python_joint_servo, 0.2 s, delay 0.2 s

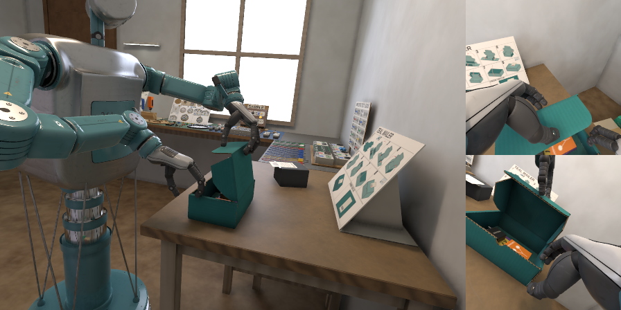R joints 69 45 -90 133 9 -81 96, 457 -109 877, 23 17 -96, 97 -1 23, 52, tips 15 13 124, 22 80 125, 4 81 125. L joints 85 25 -71 97 60 -70 82, 555 -12 1000, -15 -51 -85, -99 0 17, 52, tips 15 -13 124, 21 -80 126, 4 -80 125. Torso joints 274. Base. Camera 746 -730 1152, -26 94 -23, 96 28 8
right.servo_j([1.205, 0.784, -1.570, 2.322, 0.164, -1.408, 1.674])
right.gripper.move(0.052)
right.move_thumb(0.015, 0.013, 0.124)
right.move_index(0.022, 0.080, 0.125)
right.move_middle(0.004, 0.081, 0.125)
left.servo_j([1.481, 0.434, -1.238, 1.692, 1.054, -1.219, 1.430])
left.gripper.move(0.052)
left.move_thumb(0.015, -0.013, 0.124)
left.move_index(0.021, -0.080, 0.126)
left.move_middle(0.004, -0.080, 0.125)
torso.move(0.274)
base.move(0.000, 0.000, 0.000)

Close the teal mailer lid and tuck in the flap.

right.servo_j([1.201, 0.786, -1.572, 2.315, 0.183, -1.397, 1.673])
right.gripper.move(0.049)
right.move_thumb(0.014, 0.014, 0.124)
right.move_middle(0.004, 0.075, 0.124)
left.servo_j([1.414, 0.477, -1.269, 1.847, 0.944, -1.231, 1.541])
left.gripper.move(0.051)
left.move_thumb(0.015, -0.014, 0.125)
left.move_middle(0.004, -0.081, 0.125)
